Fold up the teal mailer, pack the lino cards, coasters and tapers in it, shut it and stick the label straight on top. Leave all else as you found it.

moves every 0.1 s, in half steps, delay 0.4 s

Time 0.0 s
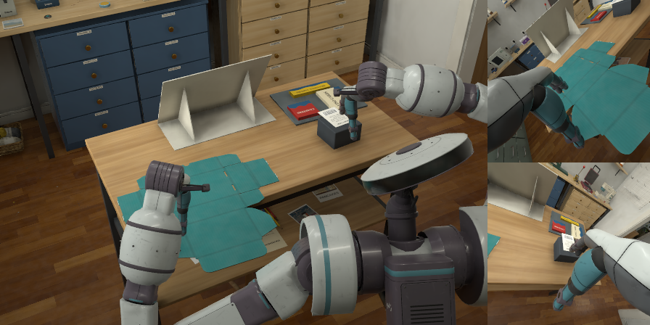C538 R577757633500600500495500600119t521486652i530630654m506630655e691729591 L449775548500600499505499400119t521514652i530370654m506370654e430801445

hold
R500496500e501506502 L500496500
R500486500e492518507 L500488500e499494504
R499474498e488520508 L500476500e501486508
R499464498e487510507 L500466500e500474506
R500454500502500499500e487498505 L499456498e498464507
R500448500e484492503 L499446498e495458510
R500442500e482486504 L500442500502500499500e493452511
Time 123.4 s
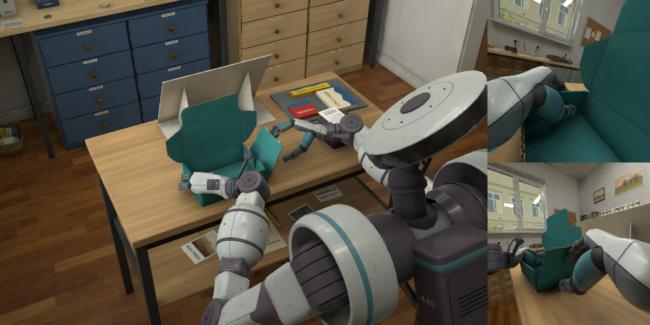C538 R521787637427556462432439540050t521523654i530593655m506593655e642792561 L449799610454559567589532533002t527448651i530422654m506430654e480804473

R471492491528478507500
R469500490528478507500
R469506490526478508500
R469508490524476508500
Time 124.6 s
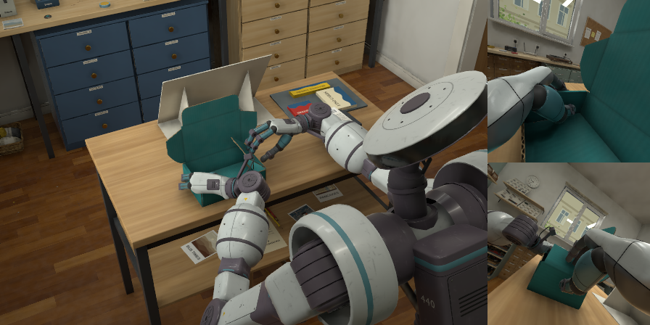C538 R502786629432564465443423471049t521523654i530593655m506592654e615782570 L449799610454559567589532533002t527448651i530422654m506430654e480804473

R496504499501500497500
R493506498508500487500
R487506498512500474500
R485504499515500469500e513468525
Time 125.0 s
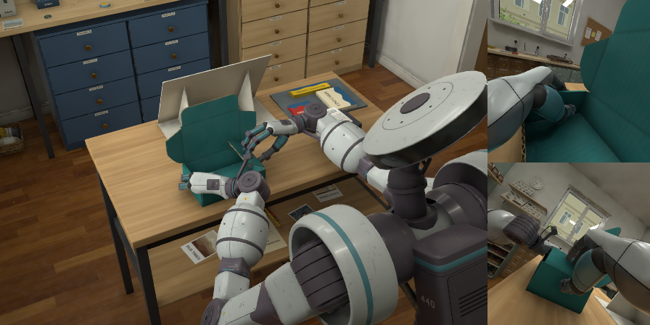C538 R501786629432564464443423471050t521523654i530594655m506593654e614781571 L448799610454559566589532533002t527448651i530422654m506430654e480804473

R484506497516500467500m499501500
R487506498516500467500
R484506497517500469500
R487508498517500469500
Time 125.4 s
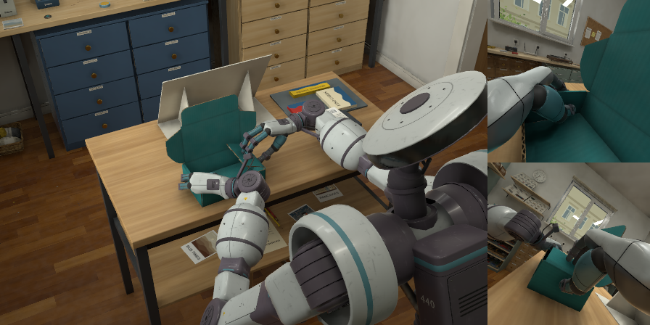C538 R499787629440574468435432466050t521523654i529594655m506594655e616778574 L448799610454559566589532533002t527448651i530422654m506430654e480804473

R490508497516500467500m500499501
R492510496514500468500
R492510496515500469500
R490510497517500469500m501499500
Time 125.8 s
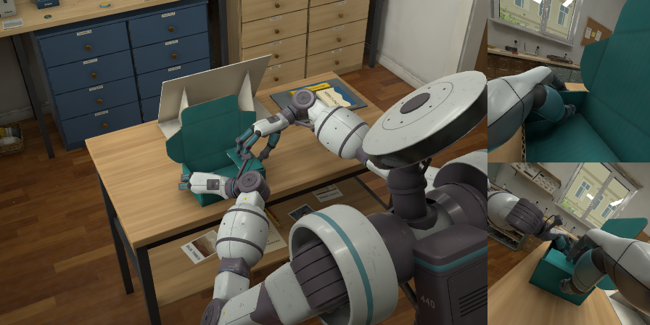C538 R497789629459589479421454459051t521523654i529594655m505595654e616771579 L448799610454559566589532533002t527448651i530422654m506430654e480804473

R493512498517500469500
R493512498517500469500
R493514498516500467500
R495512498516500467500
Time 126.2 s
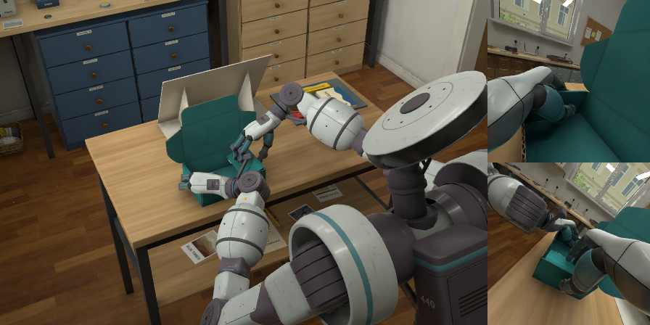C538 R497791628481598490413478455051t521523654i529594655m505594655e613764582 L448799610454559566589532533002t527448651i530422654m506430654e480804473

R498512501516500467500e473462514
R506516504517500469500e474464511
R513516508515500471500m500499499e478470510
R511510507509500482500
